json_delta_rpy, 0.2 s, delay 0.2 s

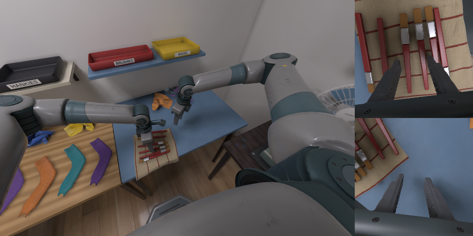R 547 -209 96, 14 10 -99, 61 -79 0, 43. L 485 -18 29, 0 0 -100, -99 13 0, 54. Base. Head -23 49. Camera 128 -31 646, 60 -25 -76, -38 -92 0

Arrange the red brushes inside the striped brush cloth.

{"left": {"position": {"x": -0.4, "y": -0.3, "z": -3.4}}}
